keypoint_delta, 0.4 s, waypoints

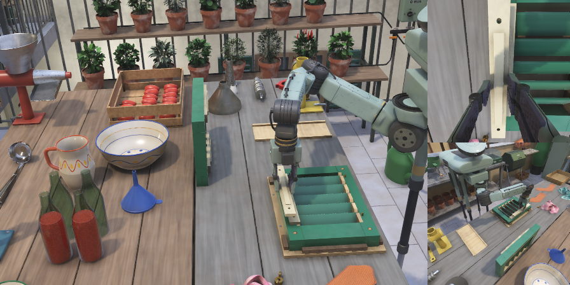R 170 874 1249, -1 100 0, 100 1 2, 29. Base. Camera 1848, -2 50 87, 100 5 0

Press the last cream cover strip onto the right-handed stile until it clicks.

R665499515511501500495500500 B500500500
